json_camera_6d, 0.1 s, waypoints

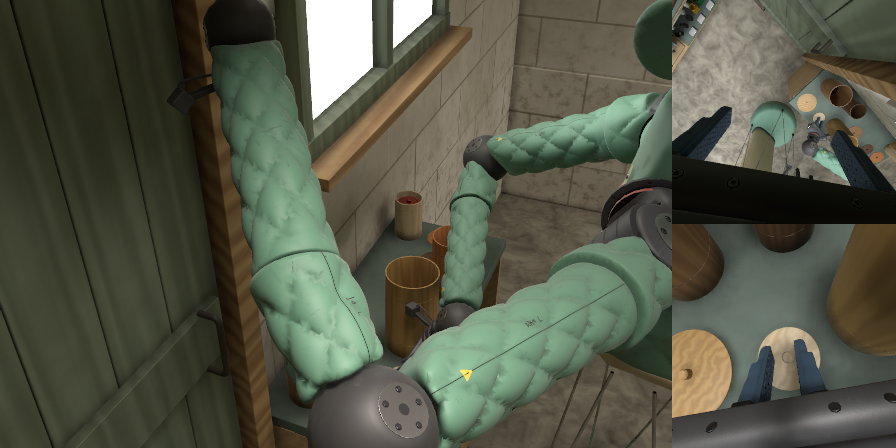R 152 317 1645, -46 55 70, 50 -50 71, 24. L -108 -60 1008, 4 83 55, -10 -55 83, 110. Camera 1220, -4 -83 -55
{"right": {"position": [0.152, 0.317, 1.645], "rotation": [-0.739, -0.673, 0.043, 0.496, -0.499, 0.710], "gripper": 0.024}, "left": {"position": [-0.108, -0.060, 1.008], "rotation": [-0.994, 0.091, -0.064, -0.103, -0.547, 0.830], "gripper": 0.110}}

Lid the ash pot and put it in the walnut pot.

{"right": {"position": [0.153, 0.329, 1.653], "rotation": [-0.739, -0.672, 0.043, 0.496, -0.499, 0.710], "gripper": 0.030}, "left": {"position": [-0.109, -0.059, 1.009], "rotation": [-0.995, 0.082, -0.056, -0.092, -0.546, 0.833], "gripper": 0.110}}
